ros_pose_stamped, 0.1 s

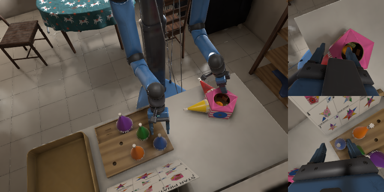R 569 -243 224, 46 -13 -88, -35 -94 -5, 66. L 424 232 140, 22 35 -91, 85 -52 0, 70. Base. Camera 900 -361 1094, -53 11 -84, 35 93 -10
right_pose: {position: {x: 0.5693, y: -0.2429, z: 0.2240}, orientation: {x: 0.953, y: -0.178, z: 0.245, w: 0.020}}
right_gripper: {position: 0.0664}
left_pose: {position: {x: 0.4243, y: 0.2318, z: 0.1400}, orientation: {x: -0.852, y: -0.478, z: -0.185, w: 0.104}}
left_gripper: {position: 0.0697}
base: {forward: 0.0000, left: 0.0000, turn_left: 0.000}

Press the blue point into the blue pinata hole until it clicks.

right_pose: {position: {x: 0.5727, y: -0.2506, z: 0.2064}, orientation: {x: 0.950, y: -0.150, z: 0.271, w: 0.041}}
left_pose: {position: {x: 0.4243, y: 0.2320, z: 0.1400}, orientation: {x: -0.852, y: -0.478, z: -0.185, w: 0.104}}
base: {forward: 0.0001, left: 0.0001, turn_left: 0.000}
